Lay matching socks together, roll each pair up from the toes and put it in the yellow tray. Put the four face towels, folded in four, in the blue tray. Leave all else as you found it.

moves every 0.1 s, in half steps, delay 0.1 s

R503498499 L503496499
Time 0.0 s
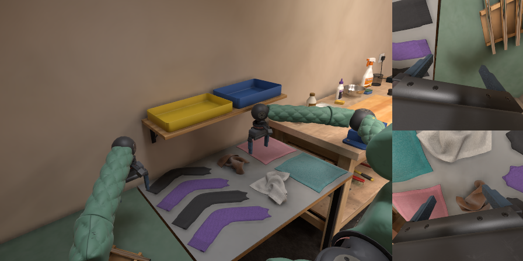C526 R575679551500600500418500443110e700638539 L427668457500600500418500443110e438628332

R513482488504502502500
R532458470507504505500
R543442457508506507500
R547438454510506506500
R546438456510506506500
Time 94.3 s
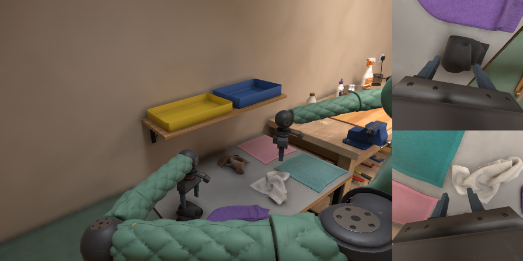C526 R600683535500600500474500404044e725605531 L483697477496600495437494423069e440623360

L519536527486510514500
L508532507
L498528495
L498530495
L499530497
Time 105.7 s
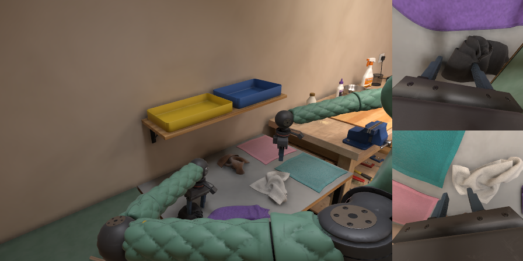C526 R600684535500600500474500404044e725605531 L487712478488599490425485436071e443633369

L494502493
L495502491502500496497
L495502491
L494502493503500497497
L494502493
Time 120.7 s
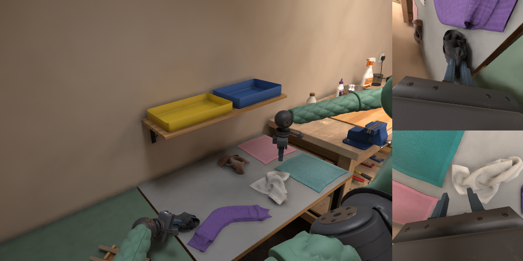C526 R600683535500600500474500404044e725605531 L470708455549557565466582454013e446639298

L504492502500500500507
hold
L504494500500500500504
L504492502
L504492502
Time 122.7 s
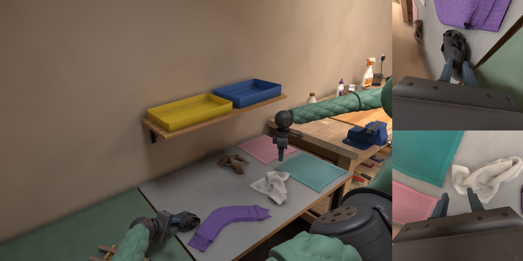C526 R600683535500600500474500404044e725605531 L468706452549558565465581454024e447638296

L484494476
L483492478499500502500
L482492475
L485494474497500501500
L486494475497500501500
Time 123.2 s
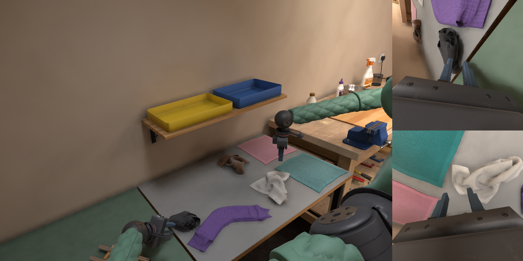C526 R600683535500600500474500404044e725605531 L463705446549559564464581453024e448634291

L492496484
hold
hold
L502496501
L502492501499500502509
L507478505491502507500
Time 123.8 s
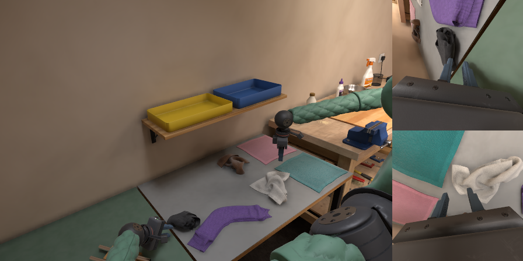C526 R600683535500600500474500404044e725605531 L461705443548560564464580452024e448633288

L511464509481502514518
L512454513477504519500
L508454512477504519508e484488539
L509454510478502517500
L511458511478502517512
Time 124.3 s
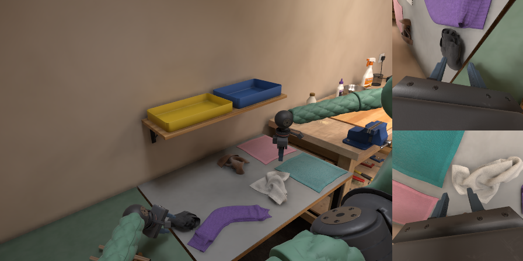C526 R600683535500600500474500404044e725605531 L463697446542574553454567442050e446630293

L517476518477504519500
L523494524476506523512
L525506529473506524500
L523506529476506523512
L522502526476506523500
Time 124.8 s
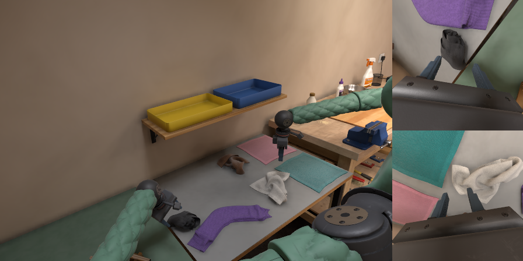C526 R600683535500600500474500404044e725605531 L467693451528590533441544432074e442630307

L523504524476506523512
L522502526476504523500e489504597
L524502527476504523512
L522502526476506523500
L521502524476506523500
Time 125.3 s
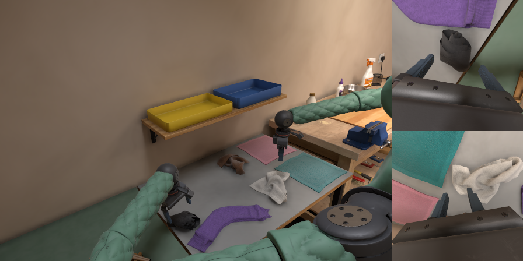C526 R600683535500600500474500404044e725605531 L472694458510599512432515428110e439631329

L513498516483504515500
hold
hold
hold
hold
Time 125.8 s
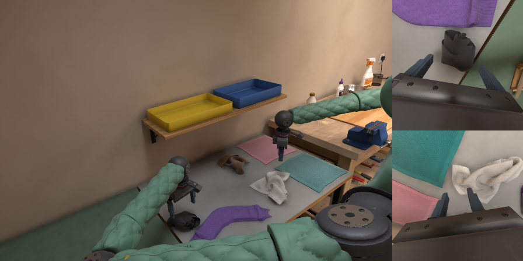C526 R600684535500600500474500404044e725605531 L475695462500600499429499430110e439632341

hold
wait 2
L501498498
hold
hold
L499510497
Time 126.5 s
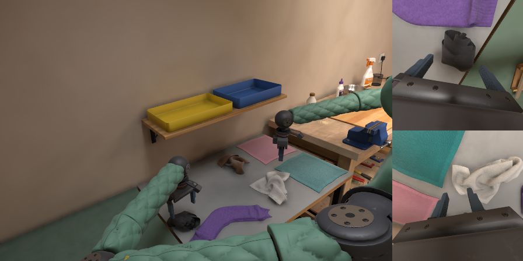C526 R600684535500600500474500404044e725605531 L475695462500600500429500430110e439632341

L499524497
L499532497500498500500
L501532498
L501532498
L501532498
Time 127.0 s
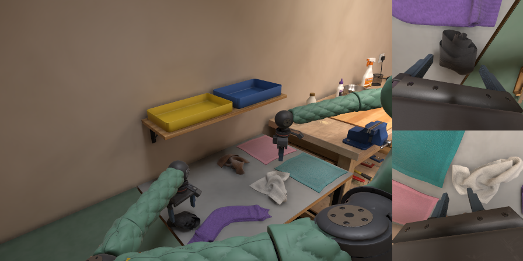C526 R600684535500600500474500404044e725605531 L474701462500600499430500429110e440634341

L499530497
L499532497500498500500
L498532499e503512514
L500528500
L500514500502500501500
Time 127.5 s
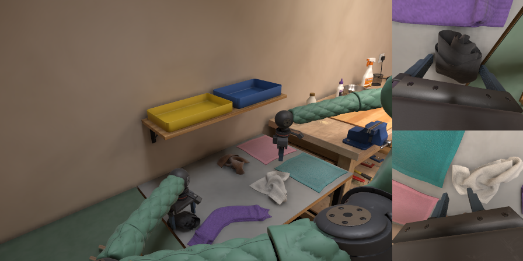C526 R600684535500600500474500404044e725605531 L474710462500600499430500428110e440638341

hold
hold
L502496496500500500490
L501498498
hold
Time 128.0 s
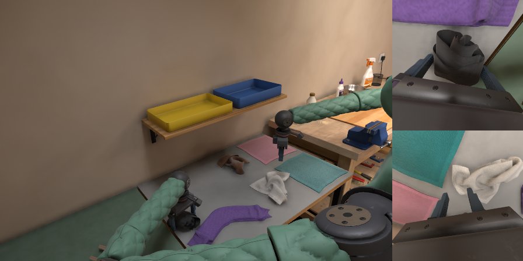C526 R600683535500600500474500404044e725605531 L474713462500600500430500428104e440638341

hold
L503498499500500500490
hold
hold
hold
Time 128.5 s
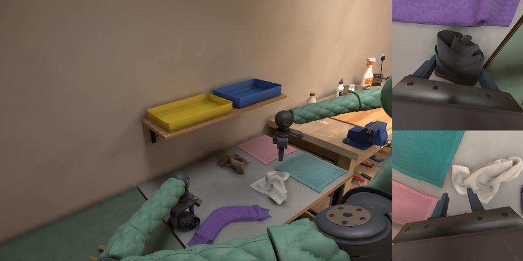C526 R600684535500600500474500404044e725605531 L474713462500600500430500428090e440638342

L501496498500500500490
L503496499
hold
hold
L500498500500500500490
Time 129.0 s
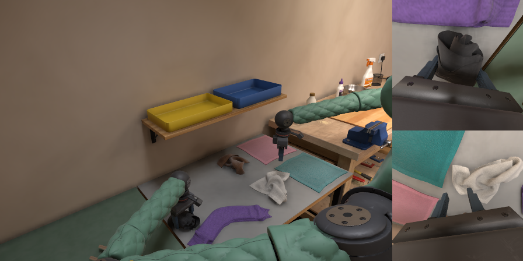C526 R600684535500600500474500404044e725605531 L475713462500600500430500428080e440638342

hold
hold
L503498499
L503498499502500501490
hold
L501498498500500500500
